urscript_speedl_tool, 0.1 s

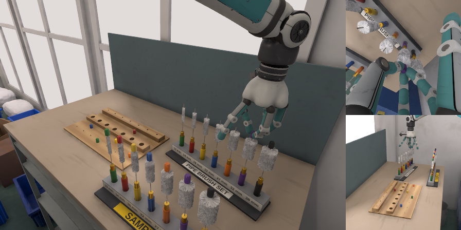R 220 289 455, -4 100 1, 56 3 -83, 6, tips 0 -11 145, 100 -32 140, 7 9 145, -5 9 145, -90 -29 145. Base. Camera 517, 1 47 88, 100 -2 0

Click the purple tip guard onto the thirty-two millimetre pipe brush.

speedl(in_tool([-0.004, -0.003, 0.046, 0.00, 0.00, 0.00]), a=5)
rq_move(246)
set_thumb([0.000, 0.000, 0.000])
set_index([0.000, 0.000, 0.000])
set_middle([0.000, 0.000, 0.000])
set_ring([0.000, 0.000, 0.000])
set_little([0.000, 0.000, 0.000])
set_base([0.000, 0.000, 0.00])
